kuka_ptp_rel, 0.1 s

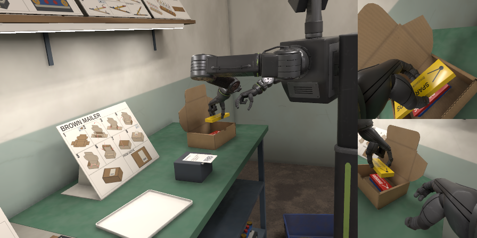R joints 71 70 -94 109 101 -18 2, 499 -197 128, 0 48 -88, 88 42 23, 45, tips 12 10 104, 20 68 105, 5 69 105, -8 34 56, -18 33 50. L joints 93 23 -111 107 47 -70 96, 517 16 129, 0 0 -100, -100 5 0, 39, tips 13 -14 104, 20 -66 105, 6 -66 105, -9 -35 47, -18 -35 43. Torso joints 740. Base. Camera -413 1298 517, 66 -71 -24, -74 -66 -9

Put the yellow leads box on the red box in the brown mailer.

R: PTP_REL {A1 -0.03, A2 0.00, A3 0.02, A4 -0.03, A5 0.08, A6 0.00, A7 -0.09}
L: PTP_REL {A1 -0.01, A2 -0.10, A3 -0.02, A4 -0.10, A5 0.02, A6 0.03, A7 0.01}
L: GRIP(24.8)
